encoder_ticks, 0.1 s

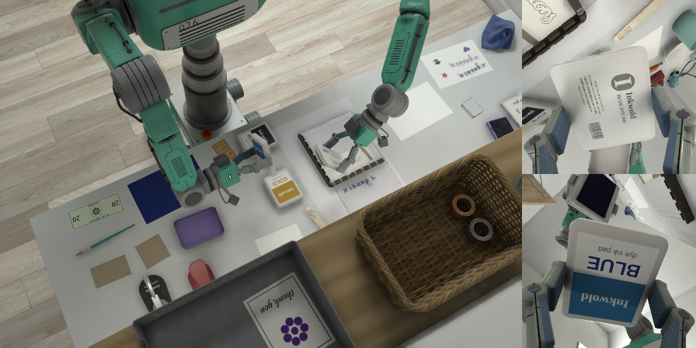R joints 119 -1 2 100 92 -87 -22, 497 -50 180, 1 100 -2, -76 -1 -65, 83. L joints 107 38 58 90 -31 -37 87, 584 135 148, 10 -72 -69, 92 -19 34, 82. Torso joints 243. Base. Camera 970 -370 1368, -33 23 -92, 48 87 4
3405,2035,2073,3190,3090,1060,1797,83,3264,2485,2703,3077,1692,1626,3036,82,243,0,0,2048

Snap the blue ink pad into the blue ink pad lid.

3405,2035,2073,3190,3090,1061,1797,71,3138,2558,2844,3150,1737,1670,2897,71,243,0,0,2048
